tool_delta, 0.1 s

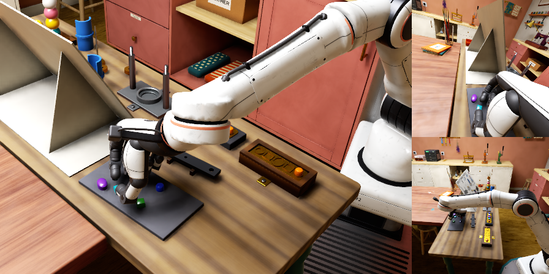R -129 636 654, -31 94 -11, -35 -1 94, 11, tips 25 44 155, 25 90 157, 9 62 105, -14 57 94, -31 55 84. Camera 1448, 4 61 79, 100 -6 0

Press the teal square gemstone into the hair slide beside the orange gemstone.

R498505502500500500499t500500500i501500500m500500500r500500500l500500499
